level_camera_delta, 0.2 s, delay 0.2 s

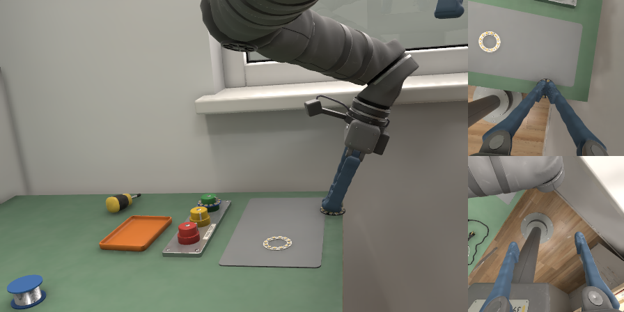R 313 9 645, 0 100 0, 79 0 61, 124. L 146 328 805, -37 93 8, 21 0 98, 0. Camera 344, -3 27 96, 100 9 0

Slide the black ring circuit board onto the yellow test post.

R500500500 L513500497500500500500
